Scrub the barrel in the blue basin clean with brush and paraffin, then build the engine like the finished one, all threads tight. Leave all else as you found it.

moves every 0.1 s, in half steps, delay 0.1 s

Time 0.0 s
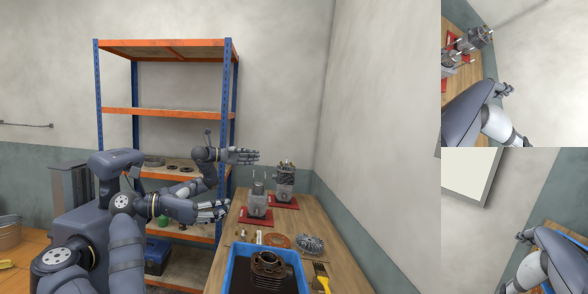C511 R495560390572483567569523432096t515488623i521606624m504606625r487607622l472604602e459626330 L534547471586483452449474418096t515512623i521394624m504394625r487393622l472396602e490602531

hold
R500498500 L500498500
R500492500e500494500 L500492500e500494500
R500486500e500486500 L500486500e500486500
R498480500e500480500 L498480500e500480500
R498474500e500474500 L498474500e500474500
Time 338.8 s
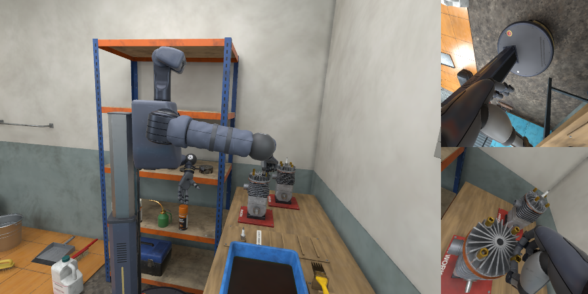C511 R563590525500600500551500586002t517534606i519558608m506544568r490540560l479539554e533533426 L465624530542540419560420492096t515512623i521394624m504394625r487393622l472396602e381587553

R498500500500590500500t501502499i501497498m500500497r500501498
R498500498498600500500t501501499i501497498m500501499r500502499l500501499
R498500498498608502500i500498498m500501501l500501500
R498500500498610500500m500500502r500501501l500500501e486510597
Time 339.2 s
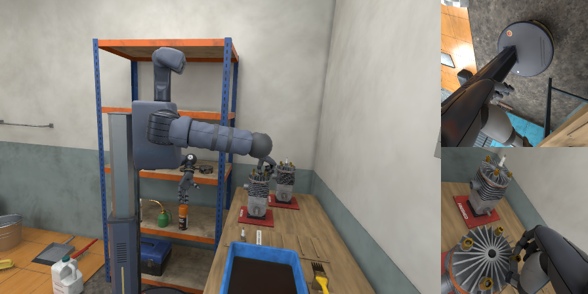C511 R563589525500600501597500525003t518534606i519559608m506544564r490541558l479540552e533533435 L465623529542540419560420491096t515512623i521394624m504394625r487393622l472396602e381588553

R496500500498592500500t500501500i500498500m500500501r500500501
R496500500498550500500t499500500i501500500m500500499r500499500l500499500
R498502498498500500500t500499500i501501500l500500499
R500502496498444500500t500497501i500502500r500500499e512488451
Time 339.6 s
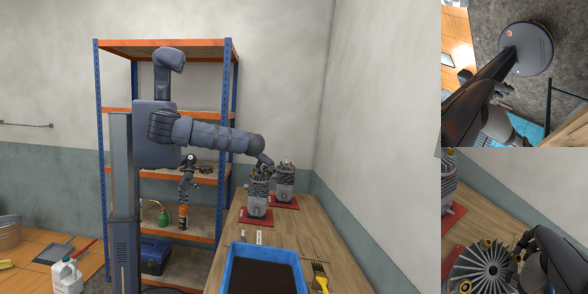C511 R563589526500600501596500474004t518534606i519560608m506544565r490541558l478540553e531535451 L465624530542540419560420492096t515512623i521394624m504394625r487393622l472396602e381587553

R500500496500406502500t500496500i499504500
R500498498500394502500
R500498500500394500500m500499504r500499503l500500502e507486422
R500500500500402500500m500500506r500499506l501499505
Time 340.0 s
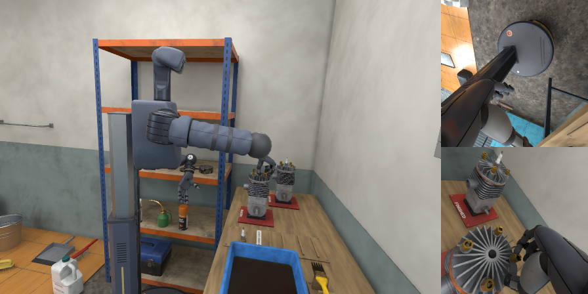C511 R563590525500600500592500540009t518530606i518564608m506544565r490541558l478540552e533534437 L465623529542540419560420491096t515512623i521394624m504394625r487393622l472396602e381587553

R500500502502410500500m500500506e502478458
R502500502502418500500m500500505r500500504l500500503
R502496500502424500500m500500504l500500502
R502498500502428502500t500501500i500498500r500500502l500500502
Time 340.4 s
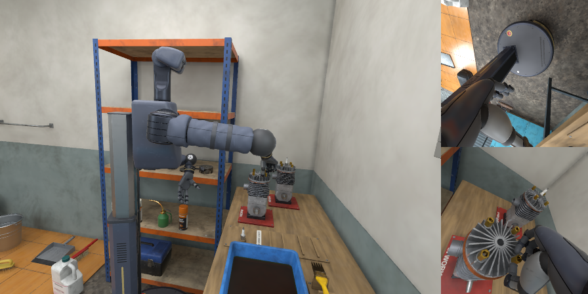C511 R563590525500600499548500588009t518530606i518564608m506544572r490540564l478540557e534529427 L465623530542540419560420492096t515512623i521394624m504394625r487393622l472396602e381587553

R502500500500430500500t500505500i500495500
R500500502500428500500
R500500502502426500500e494542540
R500500502502448500500t500499500i500499499
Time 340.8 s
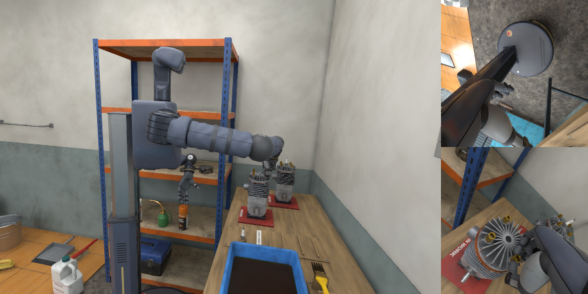C511 R563589525500600500496500600004t518533607i518560608m506544574r490540566l478539559e533534429 L465623529542540419560420491096t515512623i521394624m504394625r487393622l472396602e381587553

R500500502500478500500t500502498i501497498m500500498r500500499l501500499
Rt500505497i501495497m500500497r500500497l501500497
Rt500505497m500500497
Rt499504499i500497499m500500497r500500497l500500497
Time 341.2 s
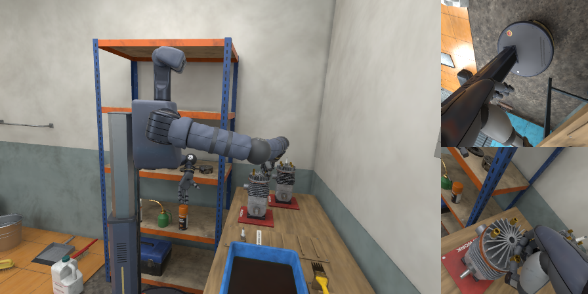C511 R563590526500600500479500598003t518533606i519558607m506544572r490540564l479540557e532538434 L465624530542540419560420491096t515512623i521394624m504394625r487393622l472396602e381587553

Rt499502499m500500497r500500497
R500500500500502500500t500502499m500500497l500500498
R500500500500526500500m500500497r500501498l500501498
R500500500498556500500
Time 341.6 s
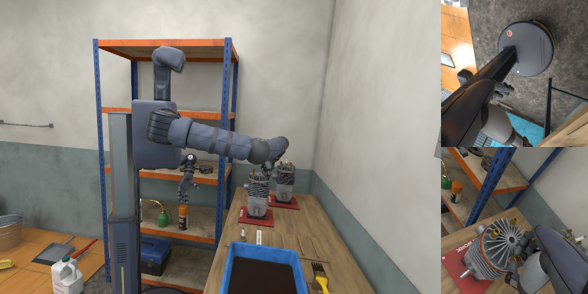C511 R563589526500600500483500598003t518533606i518558607m507544568r491540560l479540554e532538434 L465623529542540419560420491096t515512623i521394624m504394625r487393622l472396602e381587553

R500500498500572500500r499501499
R500500498500574500500e501486470
R500500498500574500500
R500500500500576500500t500503498i501496498m500500499r500501499
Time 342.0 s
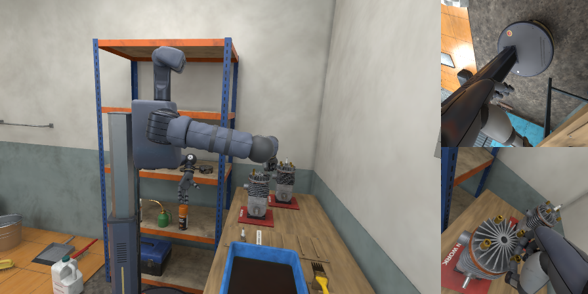C511 R563590525500600500534500594003t518533606i518559608m507544566r490541559l479541553e533535426 L465624530542540419560420492096t515512623i521394624m504394625r487393622l472396602e381587553

R500500500500582500500i501495498m500501498r500501498l500501499
R498500498500588500500t500504498l500501498
R498500498500596500500i501494497m500501498r500501498
R498500500500604502500
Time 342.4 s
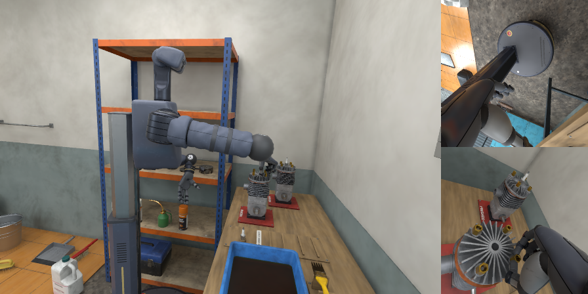C511 R563589525500600500578500563003t518534606i518559608m507545565r490542558l478541552e533534429 L465623530542540419560420491096t515512623i521394624m504394625r487393622l472396602e381587553

R498500500500608500500r500501499e492510588
R498500498498610500500t500503499i501495498m500500499
R496500498498582500500t500501500i500498499
R496500500498538500500t500500499i500501500m500500501
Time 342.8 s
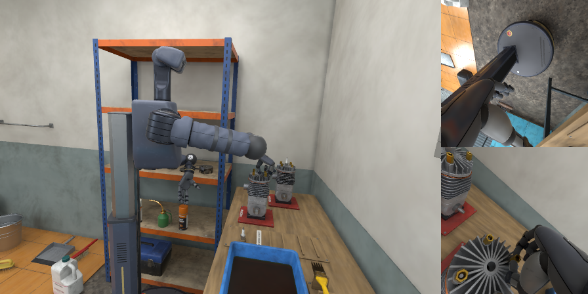C511 R563589525501600501598500481004t518534606i518559608m507545563r490543556l478542551e531537446 L465624530542540419560420491096t515512623i521394624m504394625r487393622l472396602e381587553

R498500500498482502500t500498500i500502500m500500501e503494486
R500500498500428502500t500496501i500503500
R502500496500400502500t500497500i500503499e516484409
R500502496500392500500t500498500i499503500m500500501r500499501l500499501
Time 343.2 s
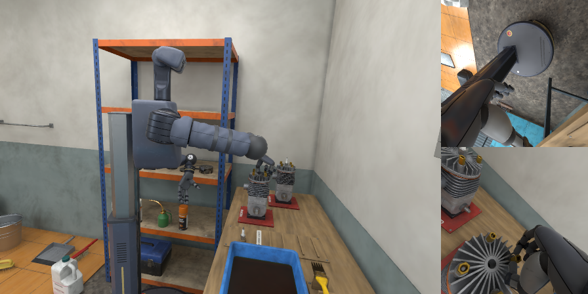C511 R563589525500600500600500497007t518532606i518561608m507545564r490543556l478542551e532537445 L465624530542540419560420492096t515512623i521394624m504394625r487393622l472396602e381587553

R500500500500396500500m500499505r500498504l500499504
R500500502500406500500m500498507l500499503e502488442
R502498502502412502500m500499507r500497504l501498503e502478462
R502498502502420502500m500500505r500498504l501498503
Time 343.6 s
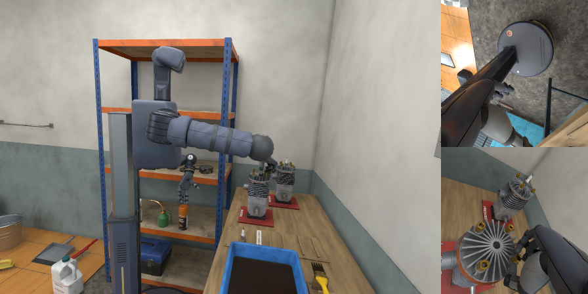C511 R563590525500600499568500573009t518530606i518564608m507543570r490541560l478540555e533534429 L465624529542540419560420491096t515512623i521394624m504394625r487393622l472396602e381587553

R502498502502426500500t499500500l501499503
R502498502502426500500t500505501i501495500m500500502r500501504l500500504
R502500500502426502500t500505500
R500500500500426500500t500504500
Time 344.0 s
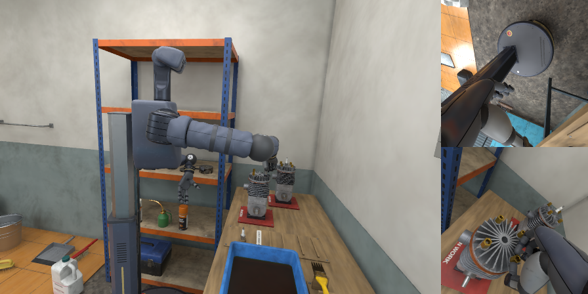C511 R563589525500600500524500597008t518531606i518563608m507544574r490539564l479539558e533534427 L465623529542540419560420491096t515512623i521394624m504394625r487393622l472396602e381587553

R500500502500434500500t500498499i500499499
R498500504502462500500t500501498i500497498m500500499r500500499l501500499e497522532
R500500502500496500500t500504497i501495497m500500497r500500497l501500497
R500500498498536500500t500506497i501495497
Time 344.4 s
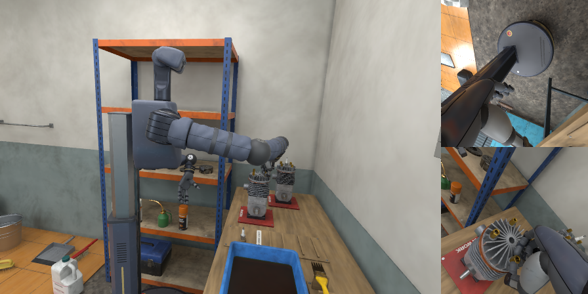C511 R563590526500600500481499598004t518532606i518558607m507543573r490540565l479539559e532539433 L465624530542540419560420492096t515512623i521394624m504394625r487393622l472396602e381587553

R500498498500566498500t500507498i501494498m500500497r500500497l501500497
R500498498500576498500t500506498i501494498m500500497r500500497l501501497
R500500498500574500500i501493497m500500497r500500497e505466480
R500502498500572502500m500500497r500500497l500500498
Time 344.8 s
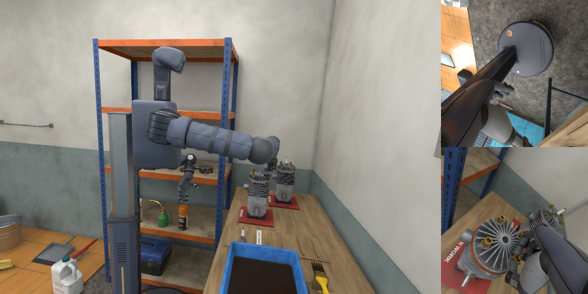C511 R563589525500600500527500596003t518533606i519559608m507543569r490540561l479539555e533536427 L465623529542540419560420491096t515512623i521394624m504394625r487393622l472396602e381587553

R500500498500576502500i501494497m500500497r500500497l500500498
R500500498500582500500t500504498i501495497m500500497l500500498
R498500498500588500500m500500497r500501498l500501498
R498500498500596500500t500503498e500502558
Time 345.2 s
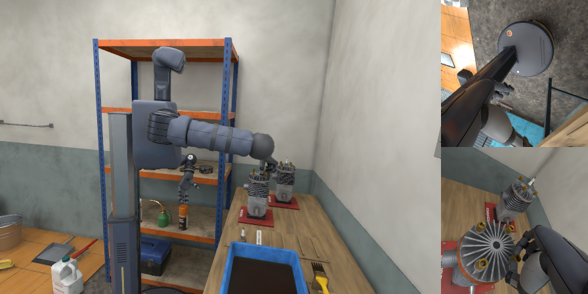C511 R563590525500600500576500565003t518534606i518559608m507544566r491540558l479540553e533533428 L465624530542540419560420492096t515512623i521394624m504394625r487393622l472396602e381587553

R498500500500604500500m500501498l500501499
R498500500500608500500r499501499l500501499
R498500498498604500500t500503499i501495498
R498500498498568500500t500501499i500498499r500501500e487502567
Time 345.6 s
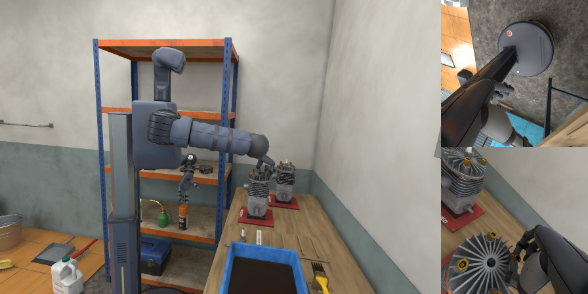C511 R563590525500600501600500493003t518534606i518559608m507544563r490541557l478541551e532535443 L465623530542540419560420491096t515512623i521394624m504394625r487393622l472396602e381588553

R496500500498522502500t500499500i500501500m500499501r501499501l500499501
R498500498500464502500t500498500i500502500
R500500498500418502500t500496501i500503500
R500500496500396500500t500497500i500503500e514486409
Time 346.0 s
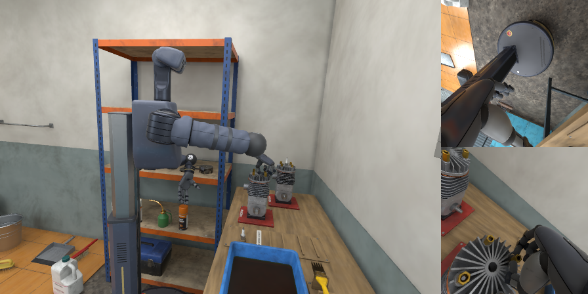C511 R563590525500600500600500493005t518532606i518561608m507544564r491540558l478540552e531535448 L465624530542540419560420492096t515512623i521394624m504394625r487393622l472396602e381587553

R500500498500392500500m500500502r500500502l501500501
R500500502502398500500i499502500m500500506l500500503
R500498504502406500500t499500500m500500506r499501504l500499503e502482448
R500498502502414502500m500500506r499500504
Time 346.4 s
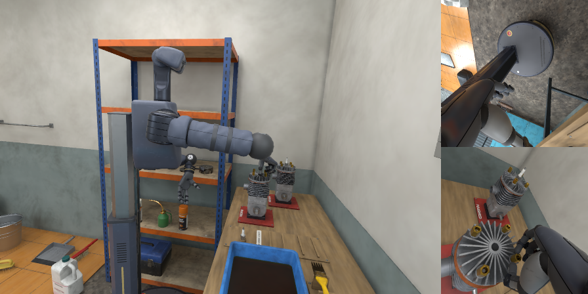C511 R563590525500600499576500565009t518530606i518564608m507543568r491540560l478540554e533533431 L465623529542540419560420491096t515512623i521394624m504394625r487393622l472396602e381587553

R502498500502424502500m499500504r500499503l501498503
R504498500502428500500m499500503r500499503
R502498502502428500500t500505501i501495500m500500502r500500503l500500504
R500500502500428500500
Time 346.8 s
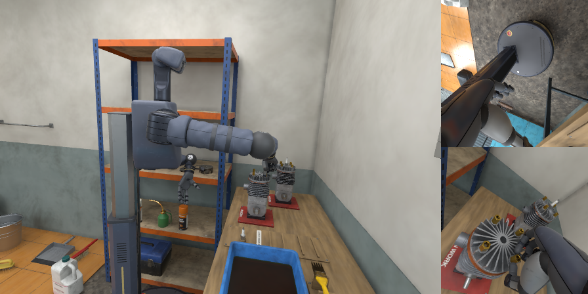C511 R563589525500600499528500596009t517530606i518564608m506543573r490540564l479538557e533532426 L465623529542540419560420491096t515512623i521394624m504394625r487393622l472396602e381587553

R500500502500426500500t500504500
R500500502502438500500t500498499i500499499
R500500502502468500500t500501498i500498498m500500499r500500499l501501499e495524524
R500500502500504500500t500504497i500496497m500500497r500500497l501500497
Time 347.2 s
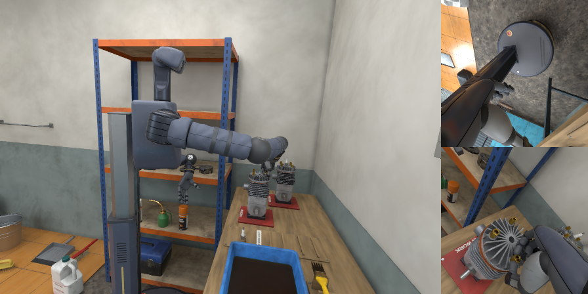C511 R563590525500600500481499598005t518532607i518560607m506543574r490540566l478539560e533537432 L465623530542540419560420491096t515512623i521394624m504394625r487393622l472396602e381587553

R500500498498544500500t501506497i501495498m500500497l501500497
R500498498500570498500t500507497i501495498m500500497r500500497l501500497
R500500500500574498500i501494498m500500497r500500497l501500497e505466466
R498500500500572500500m500500497r500500497
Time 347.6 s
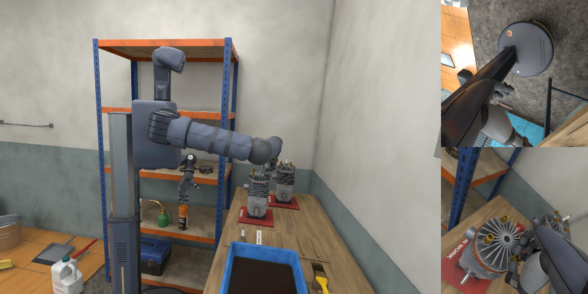C511 R563590525500600500517500599003t518533606i519559607m507543570r490540562l479539556e533537428 L465624529542540419560420491096t515512623i521394624m504394625r487393622l472396602e381587553

R498500498500570502500m500500497r500500497l500500498e504468494
R498502498500574502500i501493497m500500497r500501497l500500498
R498502500500582500500
R498500500500588500500m500500497l500501498
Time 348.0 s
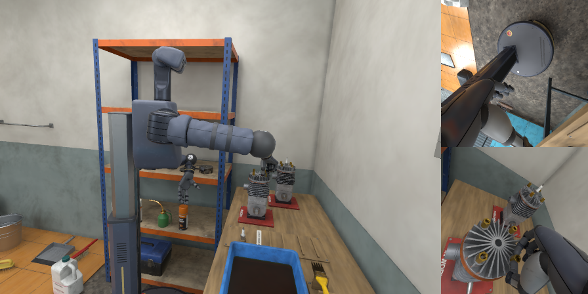C511 R563590525500600500566500575003t517534606i518559607m507543566r491540558l479539553e534531427 L465624530542540419560420492096t515512623i521394624m504394625r487393622l472396602e381587553

R498500498500596502500r499501499e498508558
R498500500498606502500
R498500500498610500500t501505498m500501499r499501499l500501499e490508595
R496500500498602500500t501504498i501495497r500501499
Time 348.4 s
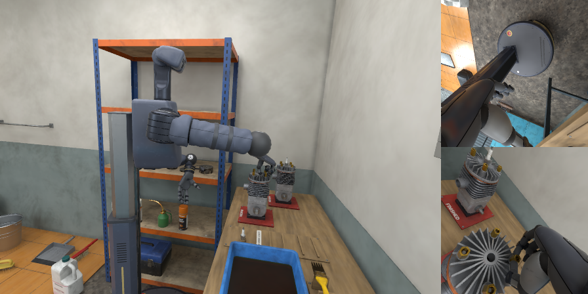C511 R563590525500600501599500510003t518534606i518559608m507543564r490541557l479540552e533533438 L465624529542540419560420491096t515512623i521394624m504394625r487393622l472396602e381586553

R496500500498564500500t500501499i500498499r501500500
R496500500498516502500t500499500i500501500m500499501r500499501l500499501
R498500500500460502500t500497500i500502500
R500502498500414502500t500496502i500503500e515488425
